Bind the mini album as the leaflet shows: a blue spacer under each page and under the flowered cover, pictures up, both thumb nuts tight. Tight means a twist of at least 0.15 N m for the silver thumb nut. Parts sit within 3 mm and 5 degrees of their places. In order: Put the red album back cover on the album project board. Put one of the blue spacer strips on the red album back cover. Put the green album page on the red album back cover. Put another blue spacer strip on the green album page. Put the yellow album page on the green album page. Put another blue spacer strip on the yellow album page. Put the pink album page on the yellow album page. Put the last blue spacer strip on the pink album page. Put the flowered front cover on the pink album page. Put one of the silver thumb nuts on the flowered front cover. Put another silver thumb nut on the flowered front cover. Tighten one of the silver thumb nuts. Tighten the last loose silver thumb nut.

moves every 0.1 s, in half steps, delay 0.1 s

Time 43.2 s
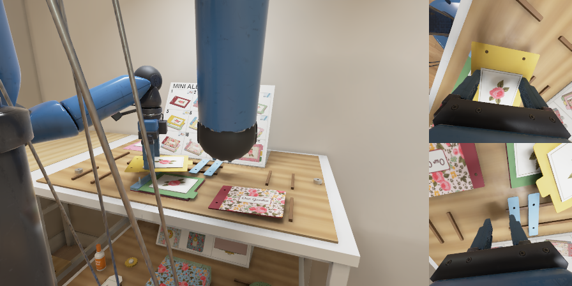C516 R507561427500600500404500530038e506520349 L459561415499600501503499600084e403522361

L560500452500548498500
L542500465498534498500
L523500483498518498500
hold
L500500500500500500500
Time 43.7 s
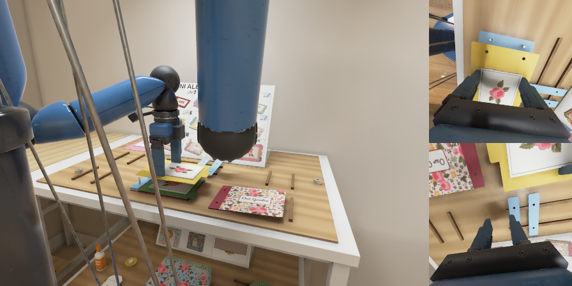C516 R507561427500600500404500530038e506520349 L469561407500600500530500596084e405522362

hold
L498500500
L487504505
L477510507
L477516507
L483518505
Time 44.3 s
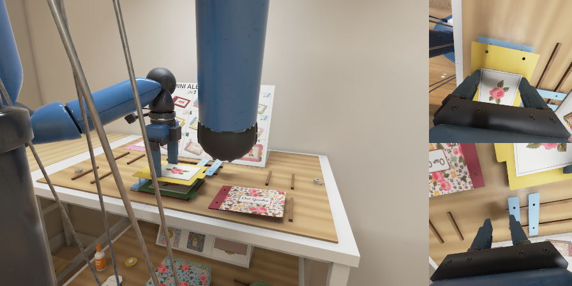C516 R507561427500600500404500530038e506520349 L465563408500600500529500596084e403522361

L491514504
L498510500
L502508500
L502508500
hold
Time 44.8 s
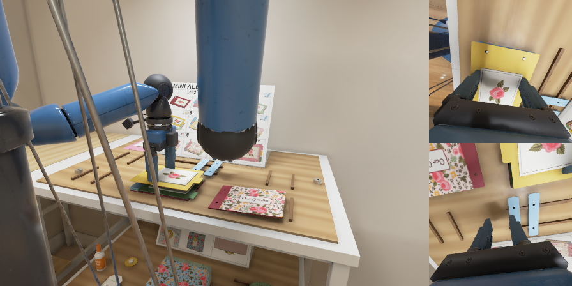C516 R507561427500600500404500530038e506520349 L464566409500600500529500596084e402522360

L500502500
hold
hold
L500512500
L500524500
L500518500
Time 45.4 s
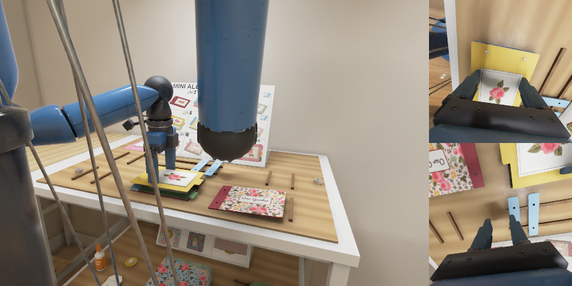C516 R507561427500600500404500530038e506520349 L464568409500600500529500596084e402522360

L500508500500500500510
hold
hold
hold
hold
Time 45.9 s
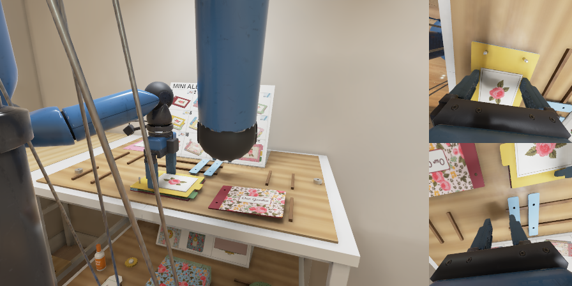C516 R507561427500600500404500530038e506520349 L464571409500600500529500596094e402522360

hold
hold
R478500512 L498476500
R456500527 L493456507500498500500
R439500540 L480456534500484500500
R428498547 L465466562500468500500
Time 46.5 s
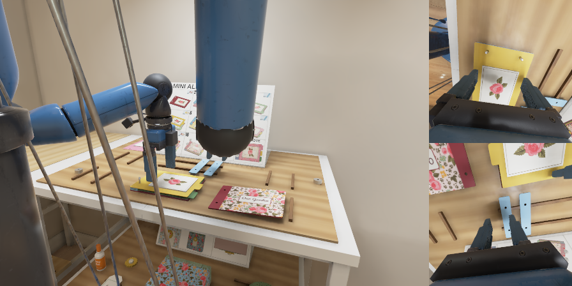C516 R499561432500600500404500529038e504518354 L462564412500600500525500597094e403522361

R435498541 L454480578500460500500
R453500530 L449494585500456500500
R476500515 L450498587500456500500
L451498585500456502500
R500498500 L449500585500454502500
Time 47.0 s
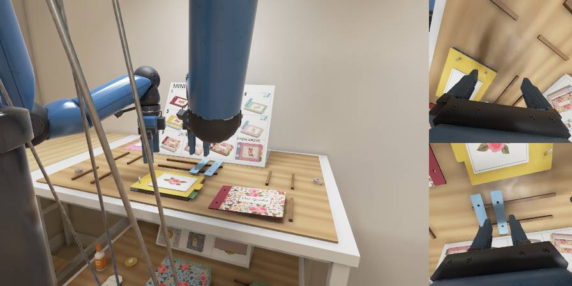C516 R488561439501600500404501530038e501516361 L450561432501600500489500599094e407522366

L450500587502454502500
L448500590502456502500
L448500590500456500500
L450500589500456500500
L450500587502456502500
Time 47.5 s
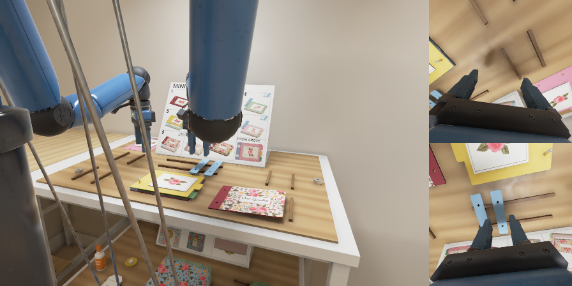C516 R488561439500600500404500530038e501516361 L435561459501600499445501583094e410518385

L450498587502456502500
L452498587500456500500
L456498590500456500500
L463498593502456502500
L479498594502456502500
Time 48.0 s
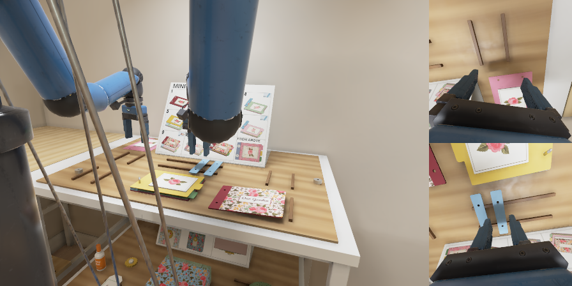C516 R488561439500600500404500530038e501516361 L422561483500600500415500553094e410510405

L497498588502460500500
L513498567502470500500
L523498542502478500500
L518498519
L507498505
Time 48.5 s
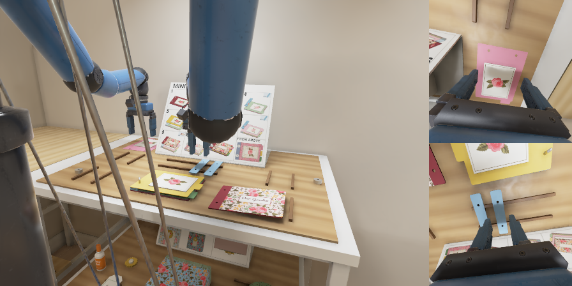C516 R488561439500600500404500530038e501516361 L424561499500600500405500530094e412499420

L502500500500500500500
L500500500
hold
R500504500
R502522500
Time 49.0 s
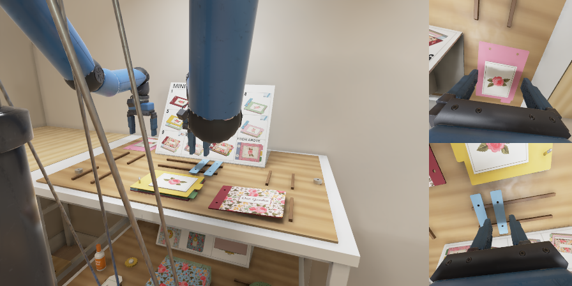C516 R488561439500600500404500530038e501516361 L424561499500600500405500530094e412499420

R502540500500502500500
R500544500
R500538498
R500524498
R500510500
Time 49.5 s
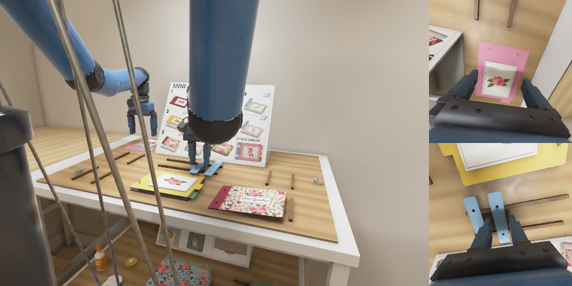C516 R488571439500600500405500530038e501516361 L424561499500600500405500530094e412499420

hold
hold
R500498500500500500462
hold
hold
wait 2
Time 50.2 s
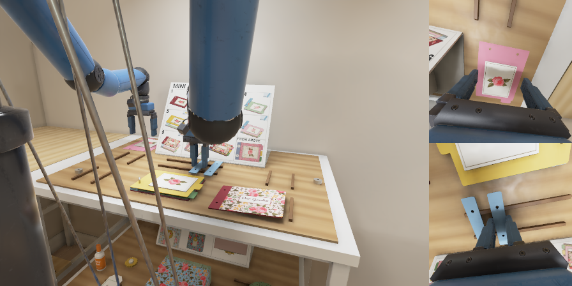C516 R488571439500600500405500530025e501516361 L424561499500600500405500530094e412499420

hold
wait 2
R500478498
R495456493
R475452476
R453460458
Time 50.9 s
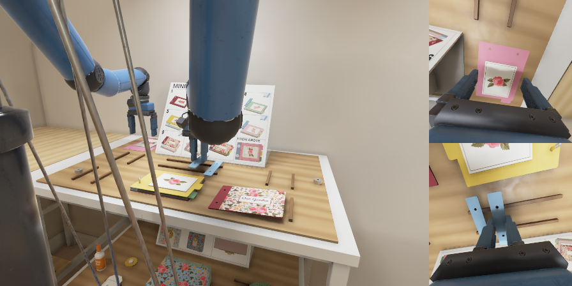C516 R486564437500600500405500530025e500517359 L424561499500600500405500530094e412499420

R436478445
R429494438
R429502438
R434502442
R448502455500498502500
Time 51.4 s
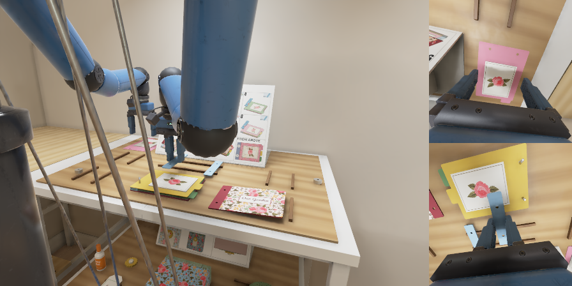C516 R468562421501600500405501530025e498519349 L424561499500600500405500530094e412499420

R463502468
R480500483
hold
R500500500
hold
R496500499
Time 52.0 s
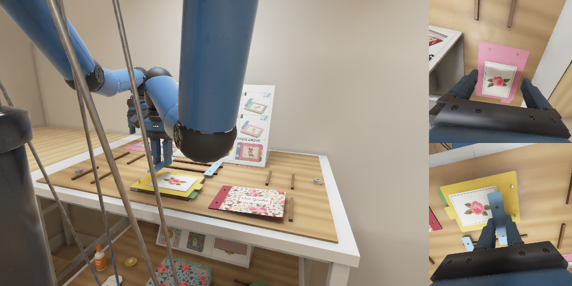C516 R463562417500600500404500530025e497520347 L424561499500600500405500530094e412499420

R476502490
R453506481
R449514479
R460518483
R478514490498502500500
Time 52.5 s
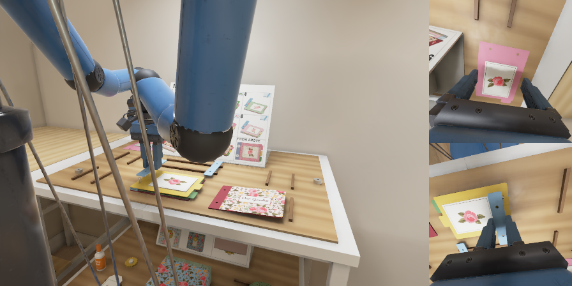C516 R455564414500600501404500529025e495520346 L424561499500600500405500530094e412499420

R493510497
R500508500
R502510500
hold
hold
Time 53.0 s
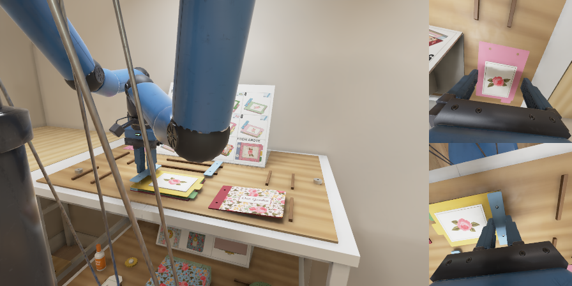C516 R452567413500600500405500530025e495520346 L424561499500600500405500530094e412499420

hold
R500512500 L500526500
R500522500 L502552500
R500516500 L502556500
R500506500 L500544502
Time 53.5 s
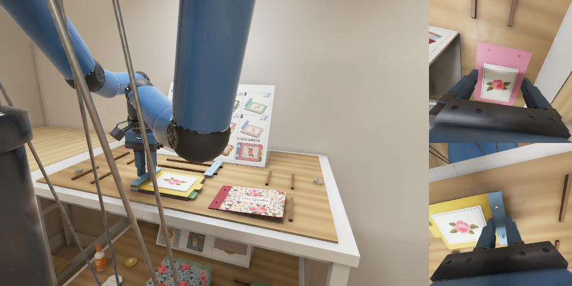C516 R452570413500600500405500530025e495520346 L424568499500600500405500530094e412498421

L500526502
L500508500
hold
hold
hold
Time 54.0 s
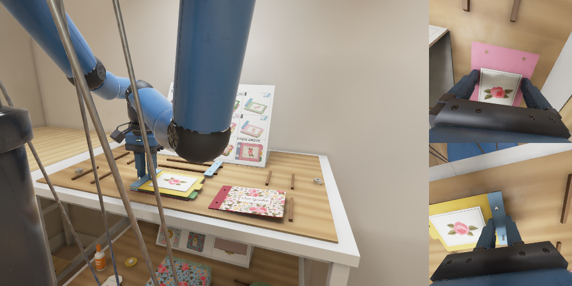C516 R452570413500600500405500530025e495520346 L424573499500600500405500530094e412497422

R500500500500500500513 L500500500500500500460
L500500500500500500460
L500498500500500500460
hold
L500500500500500500490
L500500500500500500490
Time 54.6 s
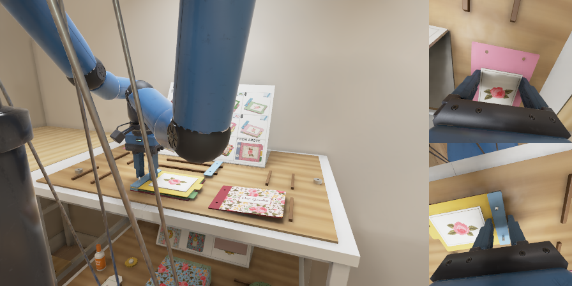C516 R452570413500600500405500530038e495520346 L424573499500600500405500530084e412497422

L500498500500500500490
hold
hold
L500500500
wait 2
R504474501 L500474498
R513450506 L499450494
R542454518 L488444470
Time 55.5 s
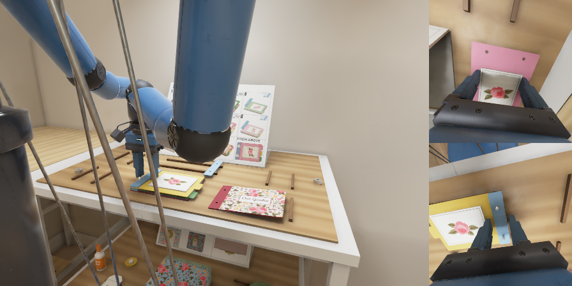C516 R452568413500600500405500530038e495520346 L424571499500600500405500530084e412498421

R574470533 L474450440
R592486541 L464470417
R597496546 L459490406
R599500546500498498500 L464502399
R599500546 L472502397
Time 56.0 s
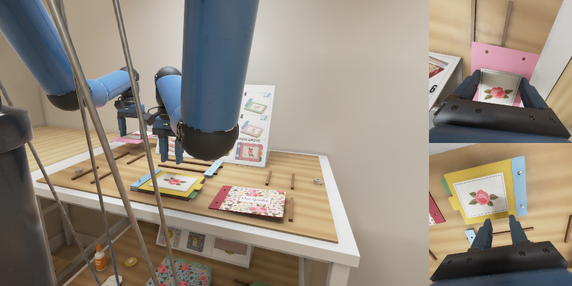C516 R474561423500600500405500530038e500519350 L416560480501600501405500530084e407514398

R597498546 L490502396498504502500
R592498543 L510502396498514502500
R576500534 L534502400498534500500
R554500524 L553502408498552500500
R527500513 L568502418500560500500
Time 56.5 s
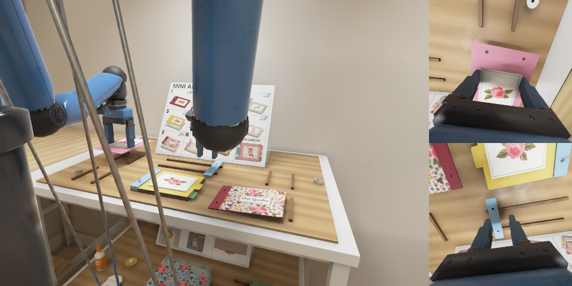C516 R498561434500600499404500530038e504518357 L419561453500600501412499547084e405521374

L575502424500564498500
L577502426498564498500
R500500500 L580500427498562500500
L582500429500562500500
L582500429500564498500
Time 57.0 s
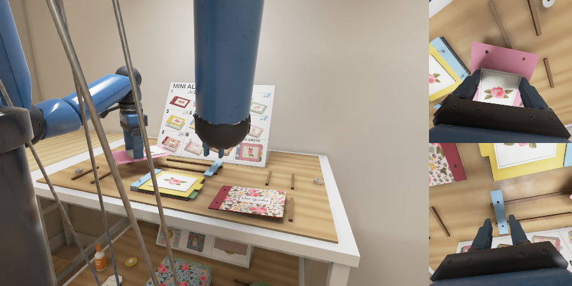C516 R500561435500600500404501529038e504517357 L438561435499600501447499585084e405522364

L580502428498564498500
L580502429498562500500
L578502430498562500500
L573500435498558498500
L559500448498546498500
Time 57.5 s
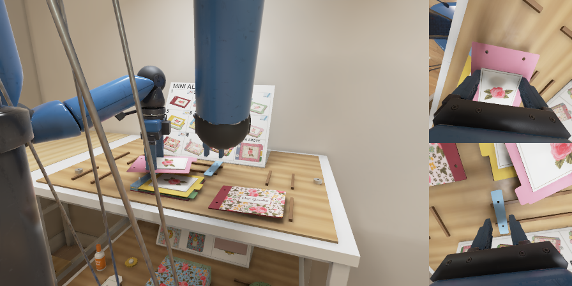C516 R500561435501600500404501529038e504518357 L461561414499600501510499600084e404522362

L542500463500532498500
L523500481500518498500
hold
hold
hold
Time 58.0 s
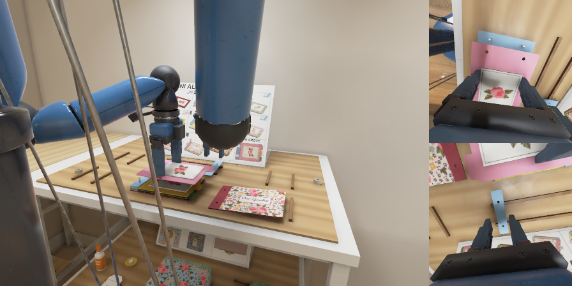C516 R500561435501600500404501529038e504518357 L469561407500600500530500595084e405522362

L486506503
L475512507
L477516507
L483516505500498502500
L490514502
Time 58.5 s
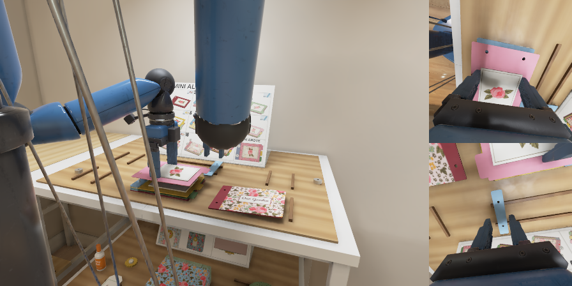C516 R500561435500600500404501529038e504518357 L465563408501600500530500595084e403522361

L498510500
L502508500
L502508500
L500506500
hold
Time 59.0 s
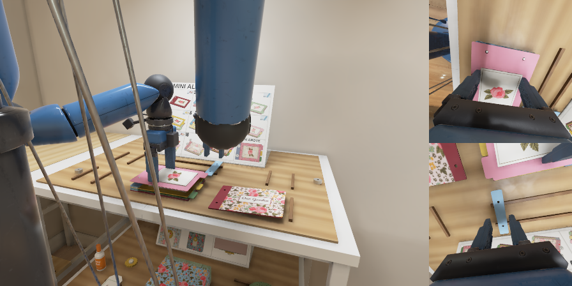C516 R500561435500600500404501529038e504518357 L464567409499600500529500596084e402522360

hold
hold
R500520500 L500508500
R498542500 L500516500
R498548500500502502500 L500514500
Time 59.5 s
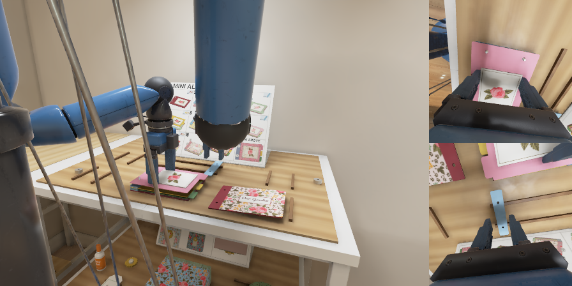C516 R500566436501600499404501529038e504518357 L464569409499600500529500596084e402522360

R500538500
R500522500502500500500
R500508500
hold
hold
